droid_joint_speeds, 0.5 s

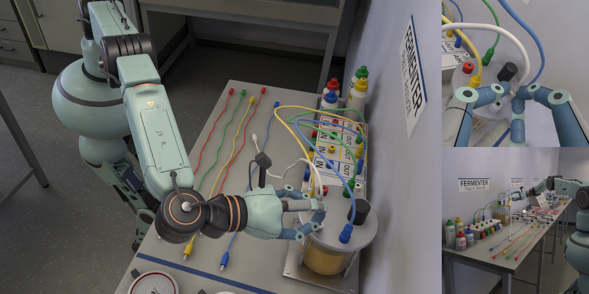R joints 49 71 37 -95 -78 155, 645 -411 235, 83 50 -24, 53 -84 8, 6, tips 0 -15 145, 6 6 142, -5 8 142. Torso joints 289. Base. Camera 602 -827 756, -23 69 -69, 95 31 -1

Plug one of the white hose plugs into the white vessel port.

[-0.02, 0.04, -0.05, 0.00, 0.01, 0.01, 0.96, 0.000, -0.010, 0.010, 0.010, 0.006, 0.012, -0.010, 0.006, 0.012, 0.000, 0.000, 0.000, 0.000]
